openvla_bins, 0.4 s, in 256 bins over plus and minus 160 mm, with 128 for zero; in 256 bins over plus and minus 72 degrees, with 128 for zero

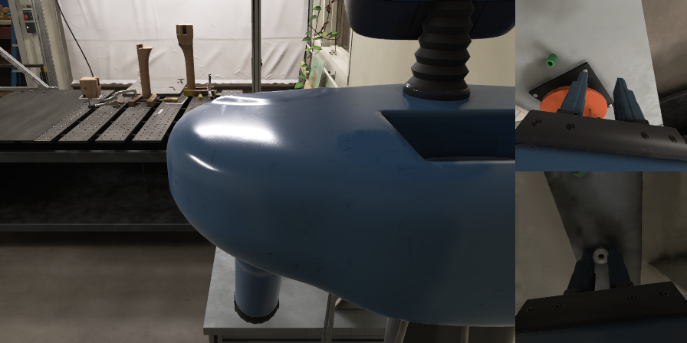R 452 224 1407, 0 91 41, -100 0 1, 23. L -34 208 1258, -1 81 58, -79 -37 49, 40. Base. Camera 798, 0 -91 -41

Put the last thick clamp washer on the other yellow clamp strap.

128 103 117 128 128 128 0 128 128 128 128 128 128 108 128 128 128
